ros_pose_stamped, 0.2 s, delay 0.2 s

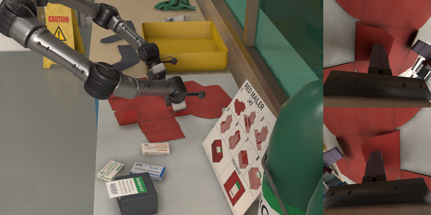R 631 -145 834, 13 60 -79, 19 -80 -57, 0. L 591 24 833, 38 -48 -79, 19 -80 57, 0. Camera 413 -1868 1827, 8 86 -50, 100 -8 1
right_pose: {position: {x: 0.6307, y: -0.1455, z: 0.8341}, orientation: {x: -0.944, y: -0.069, z: -0.091, w: 0.309}}
right_gripper: {position: 0.0000}
left_pose: {position: {x: 0.5912, y: 0.0242, z: 0.8331}, orientation: {x: 0.935, y: 0.148, z: 0.159, w: 0.282}}
left_gripper: {position: 0.0000}

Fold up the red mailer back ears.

right_pose: {position: {x: 0.6325, y: -0.1493, z: 0.8429}, orientation: {x: -0.961, y: -0.084, z: -0.078, w: 0.253}}
right_gripper: {position: 0.0004}
left_pose: {position: {x: 0.5901, y: 0.0282, z: 0.8418}, orientation: {x: 0.954, y: 0.138, z: 0.132, w: 0.230}}
left_gripper: {position: 0.0005}
